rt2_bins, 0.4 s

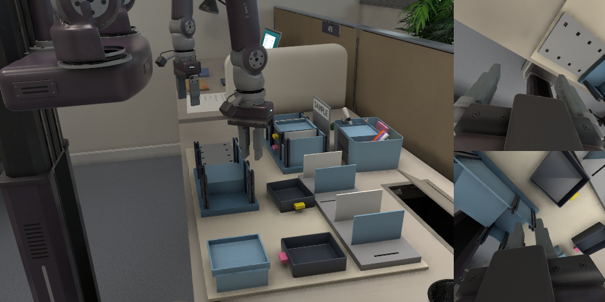R 362 -92 148, 0 0 -100, 84 -55 0, 22. L 242 340 176, -1 -1 -100, 34 -94 1, 94. Base. Camera 194 -982 534, 11 92 -39, 99 -14 -5

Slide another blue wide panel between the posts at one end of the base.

0 174 126 128 129 129 72 196 128 128 128 128 128 128 0 128 128 128
